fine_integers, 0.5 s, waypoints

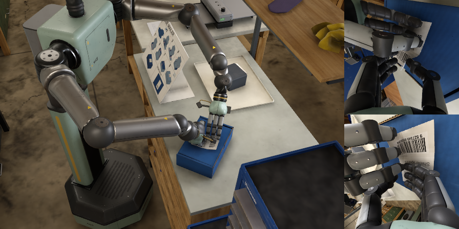R 599 -46 100, 7 66 -75, -8 -75 -66, 13, tips 0 -17 145, 23 13 146, 0 13 146, -23 12 146. L 654 -42 113, 7 -70 -71, -8 71 -70, 17, tips 0 19 145, 23 -17 147, 0 -17 147, -23 -16 147. Base. Camera 828 -1004 1225, -25 65 -72, 94 35 -1
59944,-4587,10039,-24196,1255,-517,1288,0,-1722,14493,2303,1295,14586,0,1337,14605,-2303,1237,14579,65414,-4237,11329,-1630,28713,-11791,1740,0,1858,14480,2303,-1658,14651,0,-1651,14658,-2303,-1649,14660,0,0,0

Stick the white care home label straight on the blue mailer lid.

59885,-4917,9129,-24194,1285,-474,1667,0,-1757,14493,2303,1839,14756,0,1770,14758,-2303,1803,14740,65485,-4220,11280,-1632,28726,-11784,1742,0,1840,14481,2303,-1669,14646,0,-1700,14655,-2303,-1681,14671,5,6,-2
